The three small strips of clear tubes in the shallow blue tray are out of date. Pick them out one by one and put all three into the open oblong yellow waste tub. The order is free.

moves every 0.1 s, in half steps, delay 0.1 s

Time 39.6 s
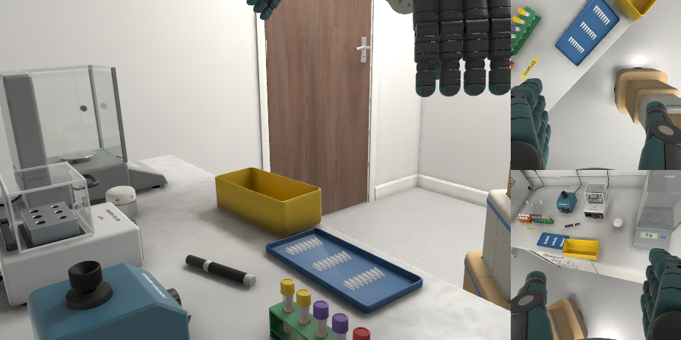C516 R517473555464573443427516566157t500404681i543593684m514593684r486593684l457593684e608475600 L568514416501600500519500598156t500597680i543407683m514407683r486407683l457407683e641452377

R504496502 L506496501
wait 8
Lt500499500i500501500m500501500r500501500l500501500
L500498500499504502500t500494500i500506500m500506500r500506500l500506500
L496500500498510504500t500488500i500512500m500512500r500512500l500512500
L492504502497516505500t500488500i500512500m500512500r500512500l500512500
L487508502495520509500t500490500i500511500m500511500r500511500l500511500
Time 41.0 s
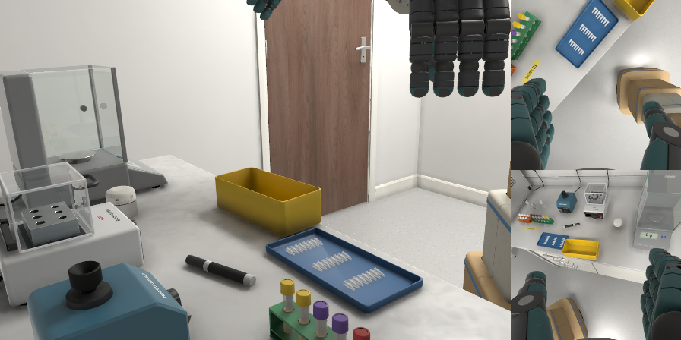C516 R517473555464573443427516566157t500404681i543593684m514593684r486593684l457593684e608475599 L566515416499600499526501597144t500587681i543417684m514417684r486417684l457417684e640455377

L483512502493526512500t500490499i500511500m500511500r500511500l500511500
L480516503492530514500t500490500i500511500m500511500r500511500l500511500
L480518503491532516500t500490500i500511500m500511500r500511500l500511500
L480518503489532517500t500490500i500511500m500511500r500511500l500511500
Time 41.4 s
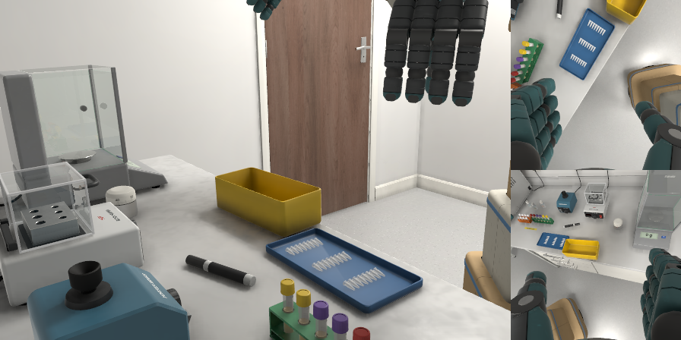C516 R517473555464573443427516566157t500404681i543593684m514593684r486593684l457593684e608475599 L561520417489599495546509588121t500576681i543430684m514430684r486430684l457430684e641461379

L480516503486530517500t500490500i500511500m500511500r500511500l500511500
L480516503487530516500t500490500i500511500m500511500r500511500l500511500
L480518503487530516500t500490500i500511500m500511500r500511500l500511500
L480520503487530516500t500490500i500511500m500511500r500511500l500511500
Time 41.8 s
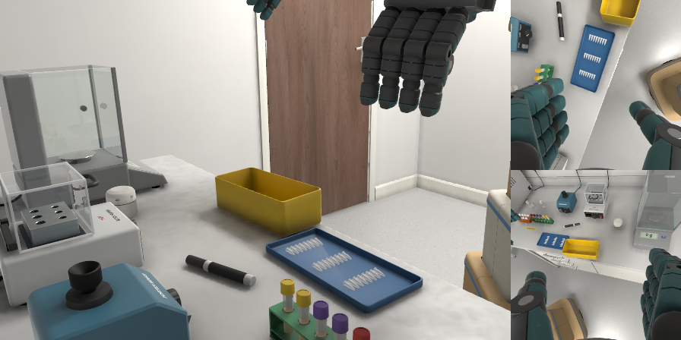C516 R517473555464573443427516566157t500404681i543593684m514593684r486593684l457593684e608475599 L555525417474596489565525572095t500565681i543445684m514445684r486445684l457445684e643470381

L480520503485532515500t500490500i500511500m500511500r500511500l500511500
L478520502484532512500t500490500i500512500m500512500r500512500l500512500
L480522503483530511500t500490500i500512500m500512500r500512500l500512500
L478522504483530511500t500489500i500512500m500512500r500512500l500512500
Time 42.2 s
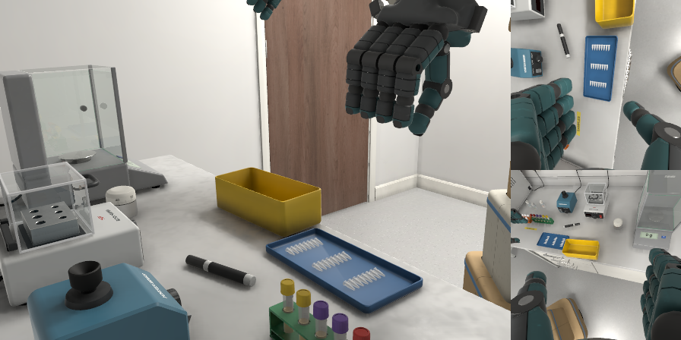C516 R517473555464573443427516566157t500404681i543593684m514593684r486593684l457593684e608475599 L550531417463592486577539551071t500555681i543458684m514458684r486458684l457458684e645480386

L478524504482532508500t500489500i500513500m500513500r500513500l500513500
L478524502484532505500t500489499i500513499m500513499r500513499l500513499
L478524502485532503500t500488499i500506499m500506499r500506499l500506499
L478524502484532500500t500488500i500506500m500506500r500506500l500506500
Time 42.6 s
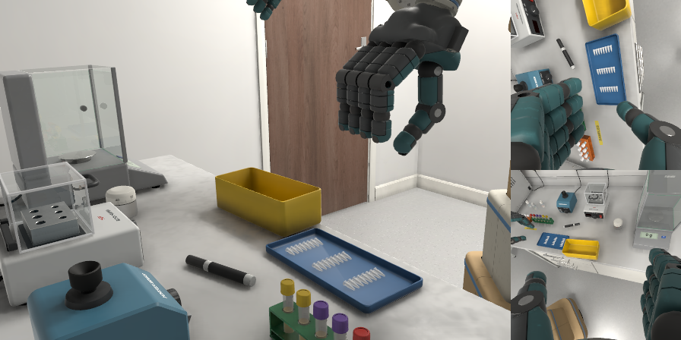C516 R517473555464573443427516566157t500404681i543593684m514593684r486593684l457593684e608475599 L545536418458589485585545529049t500545681i543470683m514470683r486470683l457470683e647489392

L479526505483532498500t500488500
L478526504484532496500t500488500
L478526502486534492500t500497500i500502500m500502500r500502500l500502500
L480526503487534491500t500493498i500504499m500504499r500504499l500504499
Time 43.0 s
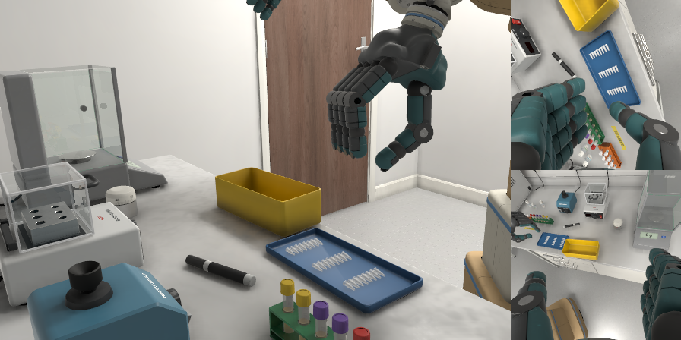C516 R517473555464573443427516566157t500404681i543593684m514593684r486593684l457593684e608475599 L539544418458590486591542498034t500534681i543474684m514474684r486474684l457474684e644496398

L481528501488532489500t500496500i500500499m500500499r500500499l500500499
L481526501489532487500t500494498i500502499m500502499r500502499l500502499
L483526502491532484500t500499500i500498500m500498500r500498500l500498500
L485526503493532483500t500498499i500500501m500500501r500500501l500500501
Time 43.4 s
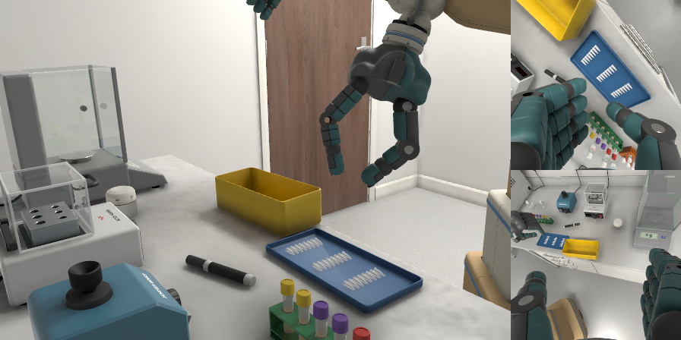C516 R517473555464573443427516566157t500404681i543593684m514593684r486593684l457593684e608475599 L535550418464593488591532476029t500530679i543475683m514475683r486475683l457475683e638500404

L483524502493530483500t500493499i500502500m500502500r500502500l500502500
L486524501496530482500t500488497i500505499m500505499r500505499l500505499
L487526502496530482500t500501501i500499500m500499500r500499500l500499500
L488526501496532482500
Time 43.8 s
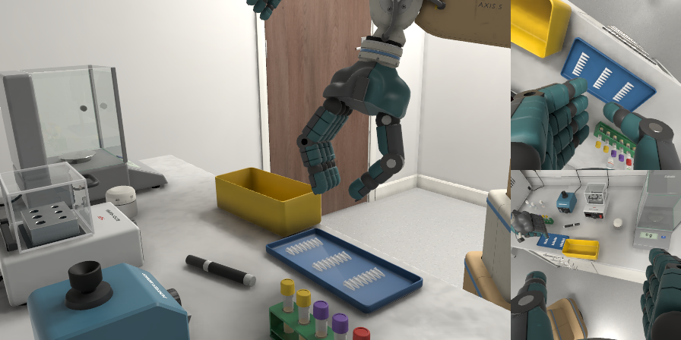C516 R517473555463573443427516566157t500404681i543593684m514593684r486593684l457593684e608475599 L531558418477597493586517451022t500524679i543477683m514477683r486477683l457477683e630500409

L487526502499532481500t500506502
L488526501499530481500
L490528501501530482500
L493528501501532482500
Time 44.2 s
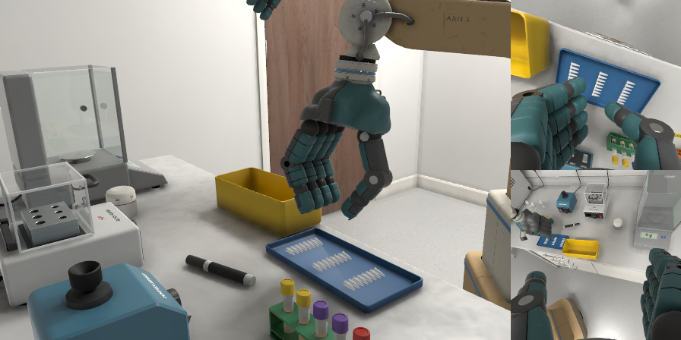C516 R517473555463573443427516566157t500404681i543593684m514593684r486593684l457593684e608475599 L528565418490599497573506432028t500529680i543475683m514475683r486475683l457475683e620499416

L496524500501530485500
L499520502501526489500
L501518503500522491500
L500514500501518494500
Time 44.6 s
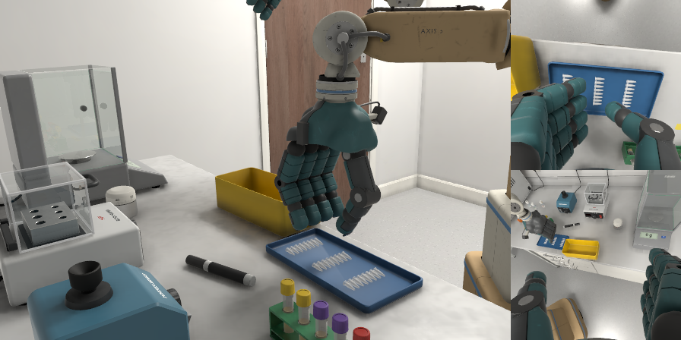C516 R517473555464573443427516566157t500404681i543593684m514593684r486593684l457593684e608476599 L527570418498600500560501420028t500529680i543475683m514475683r486475683l457475683e612497421

L500508500501512498500
L504504502500508500500
L504500502498504499500
L504496502
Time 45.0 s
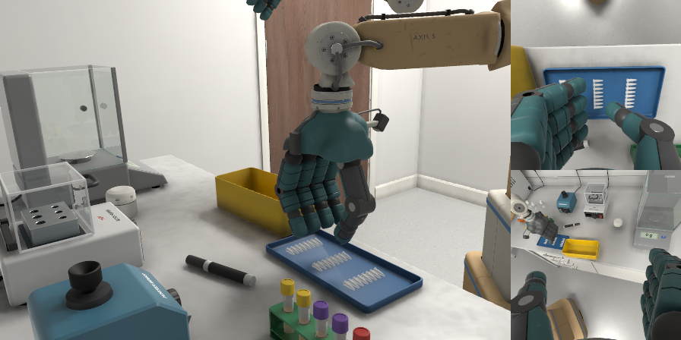C516 R517473555464573443427516566157t500404681i543593684m514593684r486593684l457593684e608476599 L527572418500600500555500416028t500529680i543475683m514475683r486475683l457475683e610496422

hold
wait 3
L504494502
L506490501
hold
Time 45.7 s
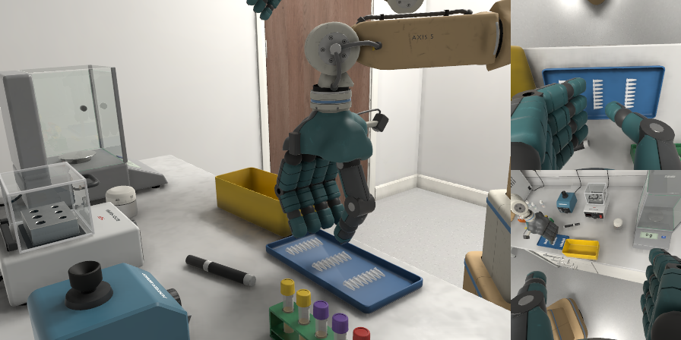C516 R517473555464573443427516566157t500404681i543593684m514593684r486593684l457593684e608475599 L527572418500600500555500416028t500529680i543475683m514475683r486475683l457475683e611496422

hold
hold
L504506502
L503518499
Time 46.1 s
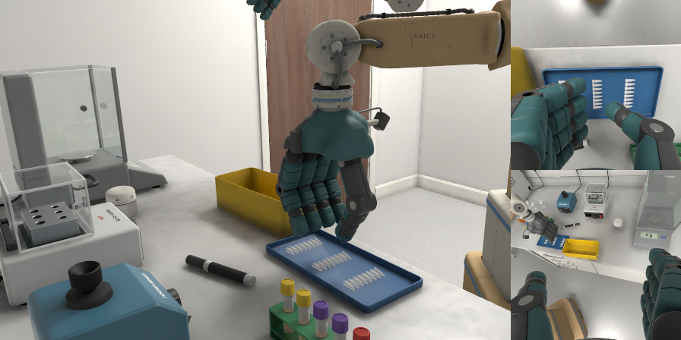C516 R517473555464573443427516566157t500404681i543593684m514593684r486593684l457593684e608475599 L527572418500600500555500416028t500529680i543475683m514475683r486475683l457475683e611496422

L503532499502500501500
L503540499
L504538500
L504530500499498502500
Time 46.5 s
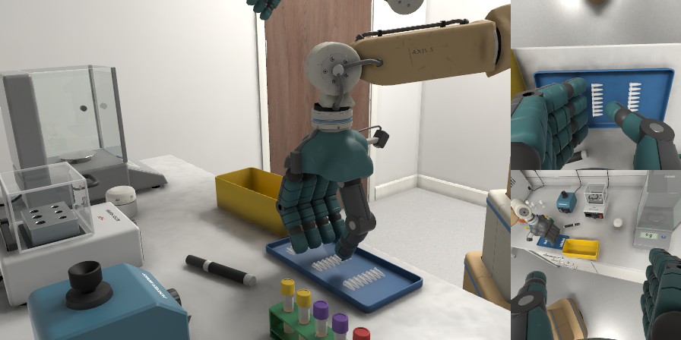C516 R517473555464573443427516566157t500404681i543593684m514593684r486593684l457593684e608475599 L527581418500600501555500416028t500529680i543475683m514475683r486475683l457475683e609497425

L504518502
L504510502
hold
hold
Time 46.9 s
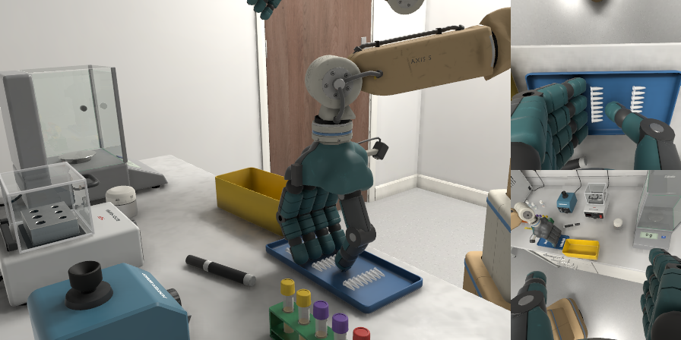C516 R518473555463573442427516566157t500404681i543593684m514593684r486593684l457593684e608475599 L527583418500600500555500417028t500529680i543475683m514475683r486475683l457475683e608497427

hold
L504502502t500501501
R504498502 L504498502t500499501i500502500m500502500r500502500l500502500
Lt500496500i500504500m500504500r500504500l500504500
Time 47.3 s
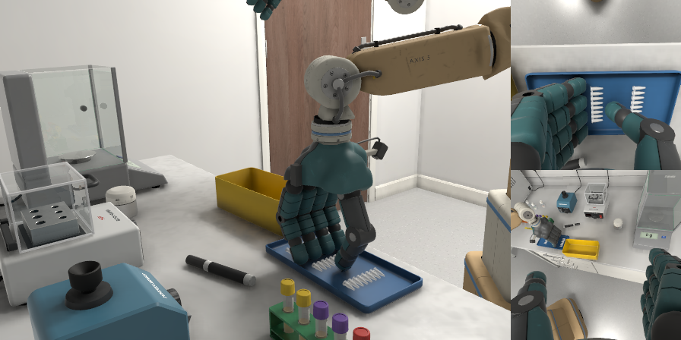C516 R517473555464573443427516566157t500404681i543593684m514593684r486593684l457593684e608475599 L527583418500600500556500417028t500529680i543475683m514475683r486475683l457475683e608497427

Lt500496500i500504500m500504500r500504500l500504500
Lt500495500i500504500m500504500r500504500l500504500
L505498503i500504500m500504500r500504500l500504500
Lt500496500i500504500m500504500r500504500l500504500
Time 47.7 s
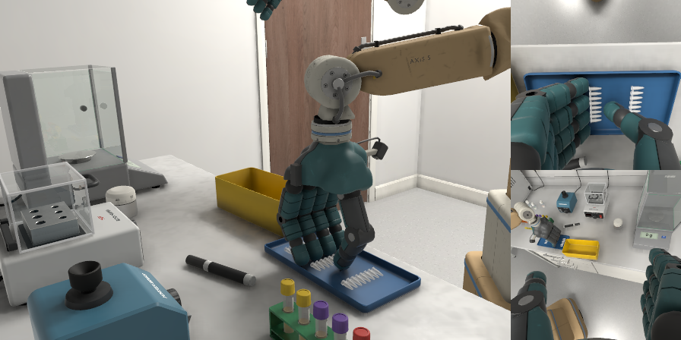C516 R517474555464573443427516566157t500404681i543593684m514593684r486593684l457593684e608476599 L527583418500600500555500417020t500525680i543480683m514480683r486480683l457480683e608497426

Lt500496500i500504500m500504500r500504500l500504500
Lt500496500i500504500m500504500r500504500l500504500
Lt500496500i500504500m500504500r500504500l500504500
Lt500496500i500504500m500504500r500504500l500504500
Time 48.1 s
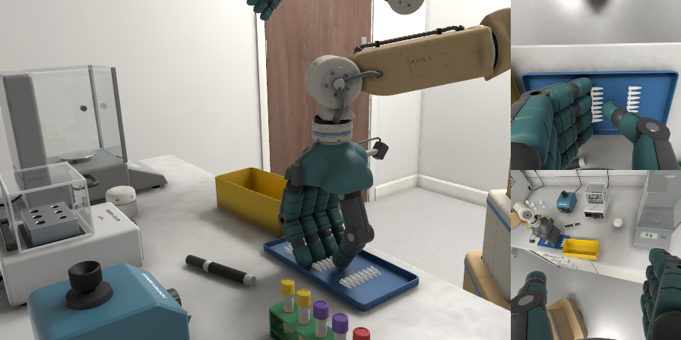C516 R517473555464573443427516566157t500404681i543593684m514593684r486593684l457593684e608476599 L527583418500600500555500417012t500522680i543484683m514484683r486484683l457484683e608497426

Li500504500m500504500r500504500l500504500
Lt500496500i500504500m500504500r500504500l500504500
Li500504500m500504500r500504500l500504500
Lt500497500i500504500m500504500r500504500l500504500
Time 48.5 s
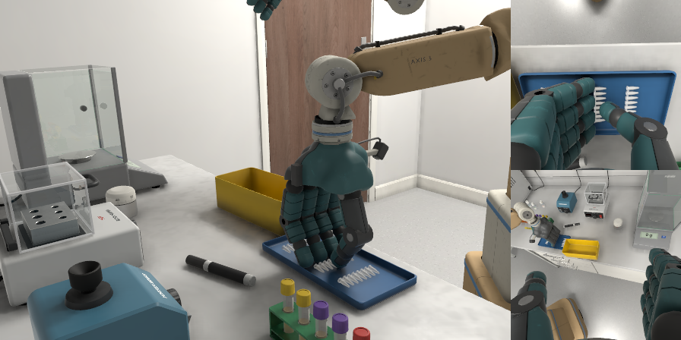C516 R517474555464573443427516566157t500404681i543593684m514593684r486593684l457593684e608476599 L527583418500600500555500417003t500518680i543490683m514490683r486490683l457490683e608497426

Lt500497500i500504500m500504500r500504500l500504500
Lt500499500i500500499m500500499r500500499l500500499
Lt500493497i500502499m500501499r500501499l500502499
Lt500487495i500504498m500503498r500503498l500504498
Lt500486494i500505498m500505498r500505498l500505498
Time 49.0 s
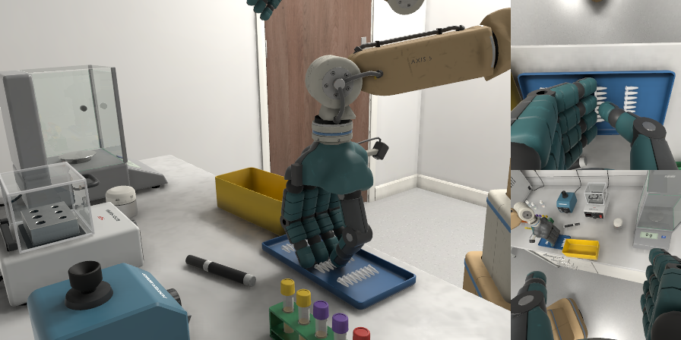C516 R517474555464573443427516566157t500404681i543593684m514593684r486593684l457593684e608476599 L527583418500600500555500417000t500517679i543491683m514491683r486491683l457491683e608497426

L504494502m500505498r500505498
L505492503t500489496
L506486501t500491496
L506476501t500490496
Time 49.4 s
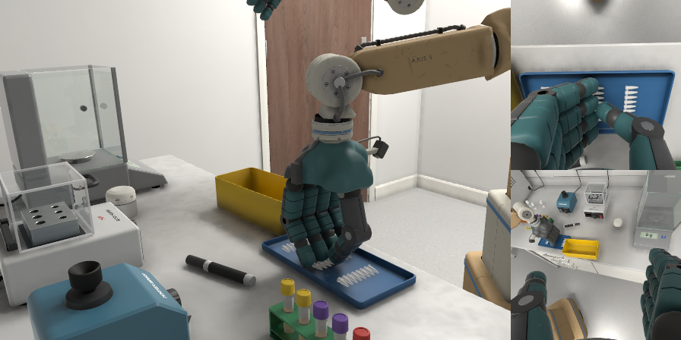C516 R517474555464573443427516566157t500404681i543593684m514593684r486593684l457593684e608476599 L527582418500600500555500417000t500514678i543493682m514493682r486493682l457493682e609497426

L504462500i500503499l500503499
L504456502
L504456502
L504464500
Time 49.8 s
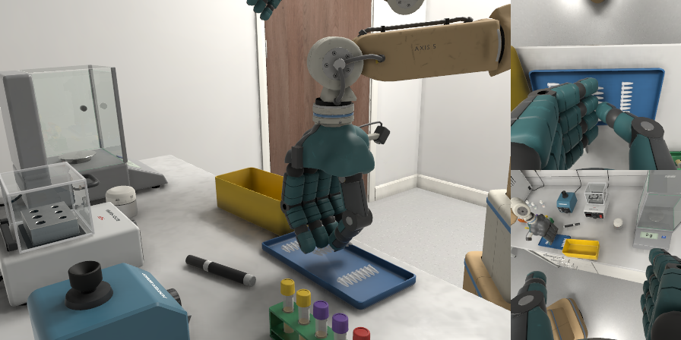C516 R518473555464573443427516566157t500404681i543593684m514593684r486593684l457593684e608476599 L528575418499600500555501417000t500514678i543493682m514493682r486493682l457493682e611497422

L504478502
L504490502
R504496502
hold
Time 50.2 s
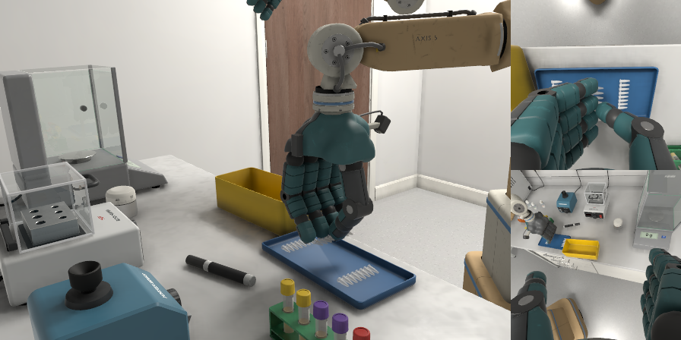C516 R517473555464573443427516566157t500404681i543593684m514593684r486593684l457593684e608476599 L528572418500600500555500417000t500514678i543493682m514493682r486493682l457493682e611496422

L503494504
L500488509
L495480518499496502500
L488468535499490506500
L483462552497484510500
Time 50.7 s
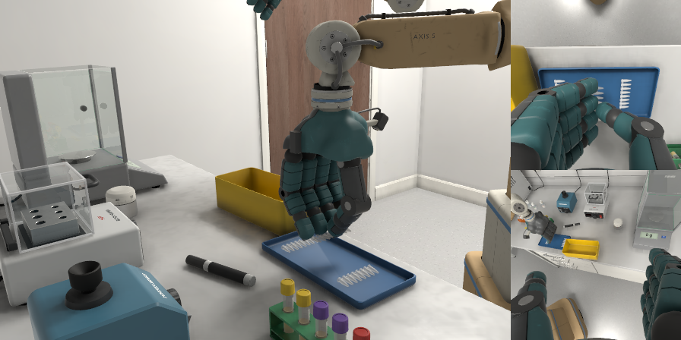C516 R517473555464573443427516566157t500404681i543593684m514593684r486593684l457593684e608476599 L526570420499600500557501418000t500514678i543493682m514493682r486493682l457493682e611497423

L476460569495476513500
L471462580494470515500
L469468583495468518500
L467474582495468518500
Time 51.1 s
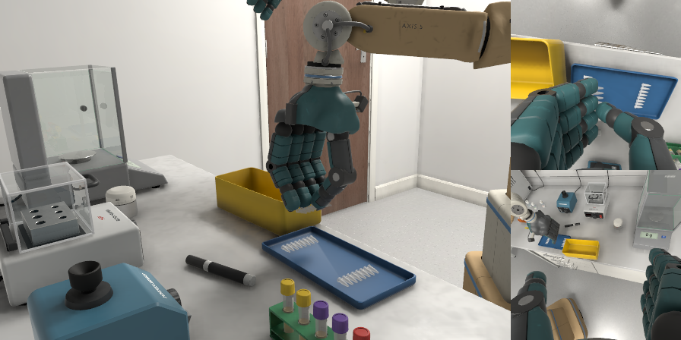C516 R517473555464573443427516566157t500404681i543593684m514593684r486593684l457593684e608476599 L520563435489599495571505430000t500514678i543493682m514493682r486493682l457493682e610501431

L468480580495468518500
L469482583495468518500
L469484583495468518500
L468486585494470519500
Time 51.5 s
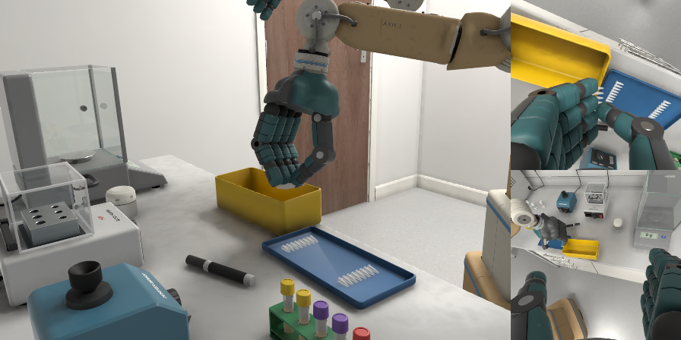C516 R517473555464573443427516566157t500404681i543593684m514593684r486593684l457593684e608476599 L512559452478597487585513449000t500514678i543493682m514493682r486493682l457493682e608504447

L468490585494470519500
L467492587495470518500
L468498585496474516500
L472506578495478513500
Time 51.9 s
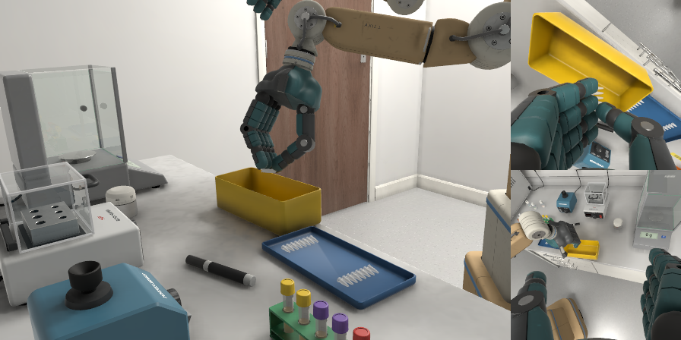C516 R517473555464573443427516566157t500404681i543593684m514593684r486593684l457593684e608476599 L503558473469592476593524471000t500514678i543493682m514493682r486493682l457493682e604503465

L478520561498486508500
L484532542500496504500
L494538519
L501534507
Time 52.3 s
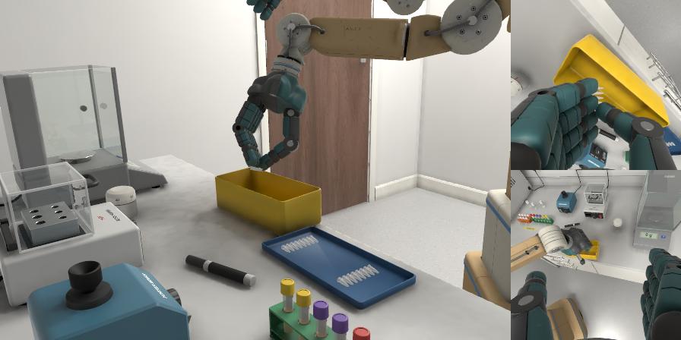C516 R517473556464573442427516566157t500404681i543593684m514593684r486593684l457593684e608476599 L499565483467590472594527477000t500514678i543493682m514493682r486493682l457493682e600498475

L505526498
L505516498
Lt500495497i500500499m500500499r500500499l500500499
Lt500503501i500493501m500493501r500493501l500493501
